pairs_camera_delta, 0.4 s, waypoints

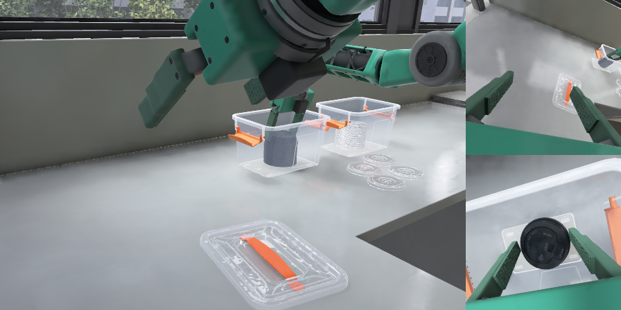R 134 -60 1264, -23 81 54, 79 -17 59, 88. L -22 -51 408, -46 33 82, 80 -24 54, 104. Base. Camera 1321, 3 -95 -31

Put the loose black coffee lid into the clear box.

R: position x=+0 y=+1 z=+0 rotation rx=+0.1 ry=+0.0 rz=+0.0 grip=+12 | base forward=+0 left=+0 turn_left=+0.0
